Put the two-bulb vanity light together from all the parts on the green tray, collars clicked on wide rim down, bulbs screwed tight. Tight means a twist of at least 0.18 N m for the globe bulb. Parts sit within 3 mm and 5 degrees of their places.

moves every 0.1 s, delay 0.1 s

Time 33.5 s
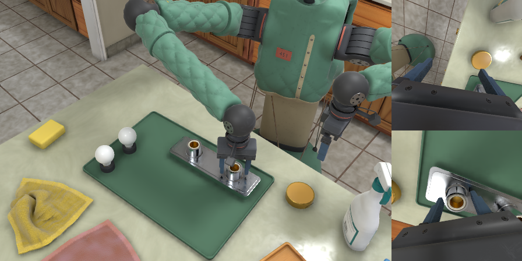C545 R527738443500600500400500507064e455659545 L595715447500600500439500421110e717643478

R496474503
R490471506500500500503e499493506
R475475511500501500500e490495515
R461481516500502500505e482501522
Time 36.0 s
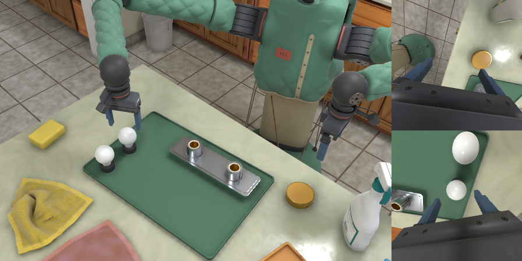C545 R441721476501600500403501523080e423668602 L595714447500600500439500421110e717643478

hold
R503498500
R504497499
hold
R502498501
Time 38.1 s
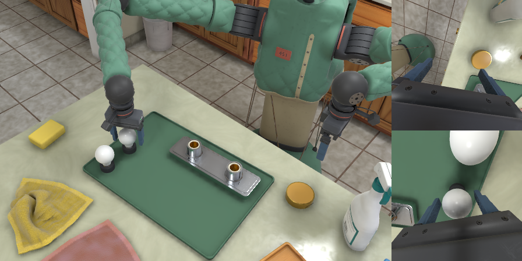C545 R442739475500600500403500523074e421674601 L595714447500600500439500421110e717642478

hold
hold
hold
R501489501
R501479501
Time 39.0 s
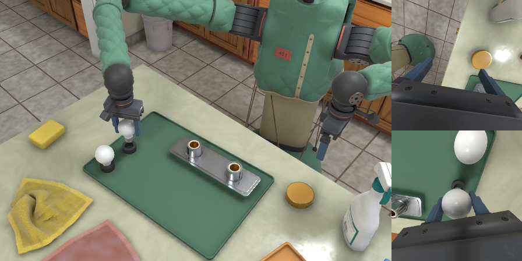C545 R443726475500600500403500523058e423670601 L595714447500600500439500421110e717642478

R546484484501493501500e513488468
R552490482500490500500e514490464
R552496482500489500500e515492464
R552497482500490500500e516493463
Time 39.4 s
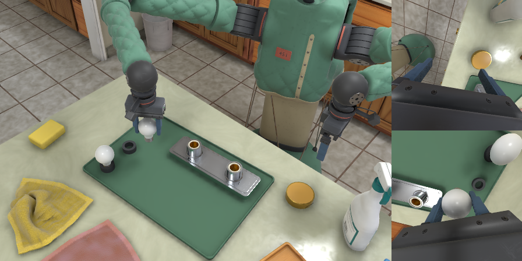C545 R463721467500600500401500512058e427664591 L595715447500600500439500421110e717643478

R553498482500491500500e518493461
R554498481500491499500e519493460
R552499482499491499500e520495461
R553499482499491500500e522496459
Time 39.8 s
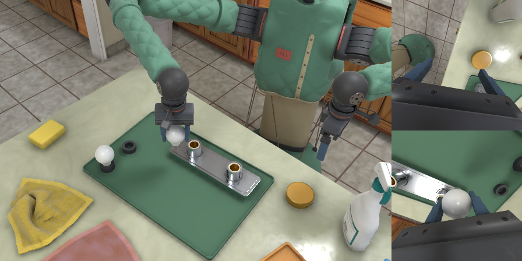C545 R485720459500600501400500498058e434659577 L595714447500600500439500421110e717643478

R551499482500491500500e523497460
R552498482500491500500e525497459
R551498483500492500500e525499461
R549498483499492500500e526500462
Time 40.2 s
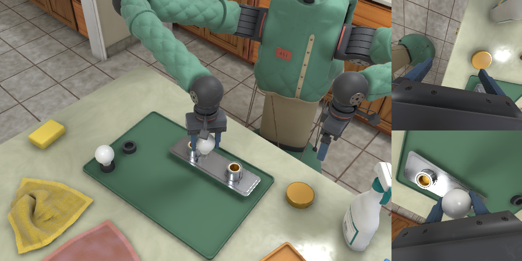C545 R507721451499600501401499485058e443656562 L595715447500600500439500421110e717643478

R544499485499492499500e525501465
R536499488500494499500e522502471
R525498492500496499500
R516498495500497500500
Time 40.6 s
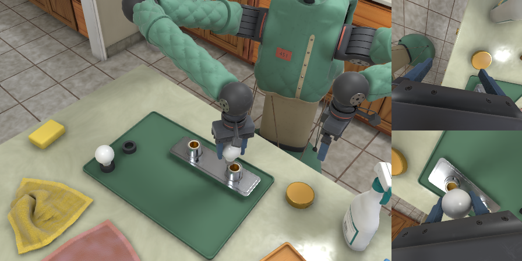C545 R524721444500600501403500475058e453654550 L595715447500600500439500421110e717643478

R508498499
hold
hold
hold
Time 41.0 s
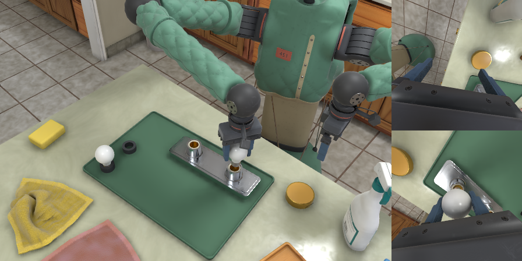C545 R527721443499600501404500473058e456654547 L595715447500600500439500421110e717643478

hold
hold
R498499502
R497499502
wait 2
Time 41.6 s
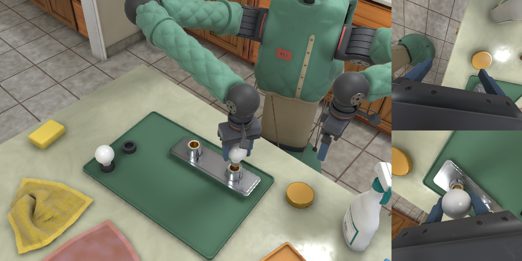C545 R527721443499600501404500473058e455654547 L595715447500600500439500421110e717643478

hold
R500503501499500500500
R499508501499499499500
R499510502
R499509502
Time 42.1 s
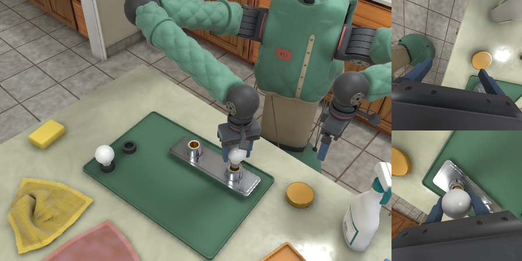C545 R527723443500600500404500472058e455656547 L596715447500600500439500421110e717643478

R500507501
R500506501
hold
R499501502
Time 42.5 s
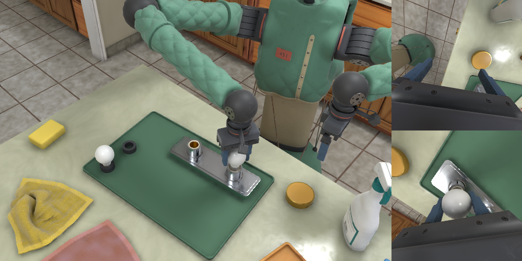C545 R527726443501600500404501472058e454658546 L595715447500600500439500421110e717643478

hold
hold
R499501502500523501500e507493496
R499501502500546501500
R499501502500556501500e513483497
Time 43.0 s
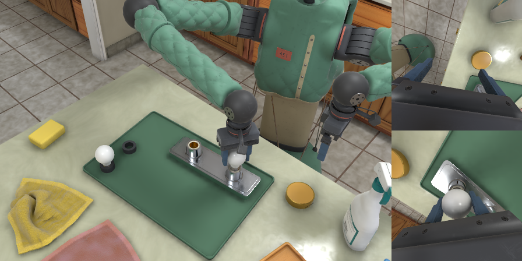C545 R527726443501600500401501483058e455656547 L595715447500600500439500421110e717643478

R499501502500555501500
R499501502501555501500e515483497
R499501502501556501500
R500501503501556501500e518482496
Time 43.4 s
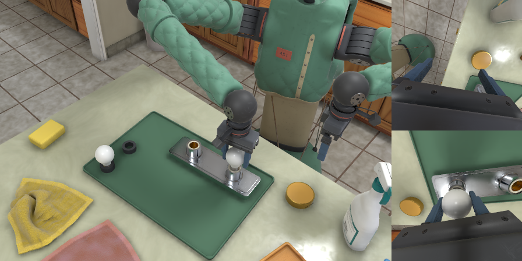C545 R527726443501600499420501560058e459648548 L595715447500600500439500421110e717643478

R499501503501556501500
R500501503502557501500e521481495
R500501503502556501500
R500501503502555500500e523481494
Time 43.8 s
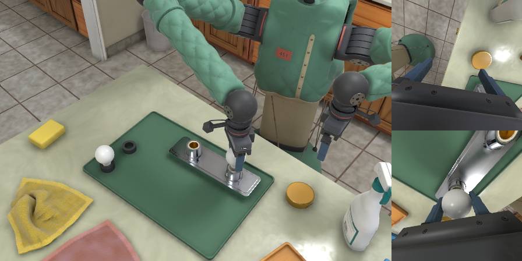C545 R527727443500600499490501599058e465639550 L595715447500600500439500421110e717643478

R500501503502555500500
R500501503502556500500e527481493
R500501503502557500500
R500501503502555499500e529484493
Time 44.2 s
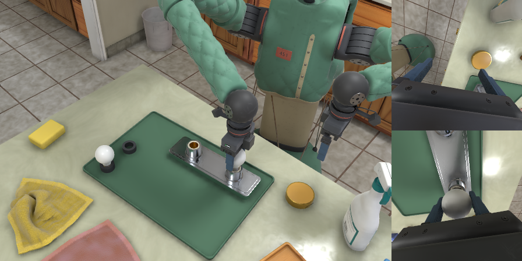C545 R527727443500600498565502576058e474628551 L595715447500600500439500421110e717642478

R500501503502556499500
R500501503502555499500e532485492
R500501502501556498500
R501501502501557498500e534486492
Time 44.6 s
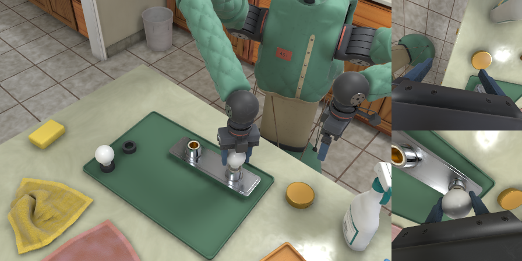C545 R527727443498600500600502506058e487618552 L595715447500600500439500421110e717643478

R500501502500555498500e525492492
R500501502499556498500e509501492
R499501501499555498500e498507493
R499501501499556499500e496508492
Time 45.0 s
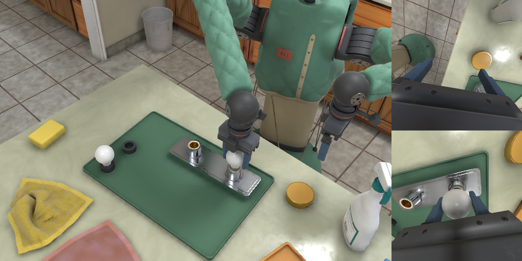C545 R527727443499600501573502431058e498612552 L596715447500600500439500421110e717642478

R500501501499555499500e496507493
R500501501498556499500e496507493
R500501501498553500500e497506493
R499501501499544500500e497507493
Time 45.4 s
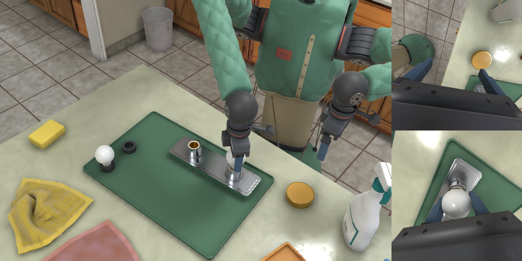C545 R527727443500600501500501400058e498612552 L595715447500600500439500421110e717642478

R499501501499533500513e499506492
R499501501499517500500
hold
hold
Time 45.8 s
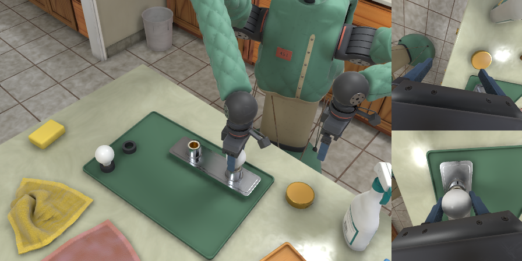C545 R527727443501600501453501412059e497612552 L595714447500600500439500421110e717642478

R500498501499496500500
R500497501499477500500
R500497502499456500500e464527492
R499498502500446500500e441547489
